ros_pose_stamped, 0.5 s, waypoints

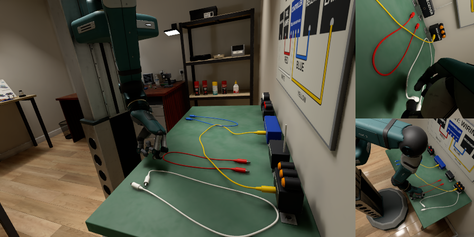R 366 -210 31, 0 -47 -88, 100 -3 2, 11, tips 17 29 107, 17 66 108, 6 44 74. Base. Camera 716 -506 298, -58 75 -33, 81 57 -12
pose: {position: {x: 0.3659, y: -0.2101, z: 0.0313}, orientation: {x: 0.697, y: 0.675, z: -0.167, w: 0.172}}
gripper: {position: 0.0108}
thumb: {thumb_x: 0.0172, thumb_y: 0.0290, thumb_z: 0.1066}
index: {index_x: 0.0173, index_y: 0.0658, index_z: 0.1082}
middle: {middle_x: 0.0061, middle_y: 0.0437, middle_z: 0.0743}
base: {forward: 0.0000, left: 0.0000, turn_left: 0.000}

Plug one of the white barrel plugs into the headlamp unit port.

pose: {position: {x: 0.3632, y: -0.2172, z: 0.0321}, orientation: {x: 0.682, y: 0.683, z: -0.183, w: 0.188}}
gripper: {position: 0.0111}
thumb: {thumb_x: 0.0176, thumb_y: 0.0289, thumb_z: 0.1066}
index: {index_x: 0.0169, index_y: 0.0663, index_z: 0.1083}
middle: {middle_x: 0.0060, middle_y: 0.0437, middle_z: 0.0747}
